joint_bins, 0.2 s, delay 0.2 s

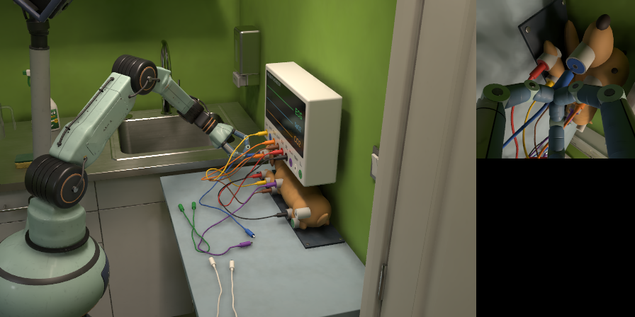R joints -44 45 82 -73 56 146, 578 325 101, 70 -35 -62, 29 -65 70, 0, tips 0 -10 134, 5 2 131, -7 6 134. Torso joints 282. Camera 130 -1302 887, 23 88 -43, 97 -25 -1

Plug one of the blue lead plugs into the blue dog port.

130 130 124 129 127 125 0 128 128 128 128 128 128 128 128 128 128
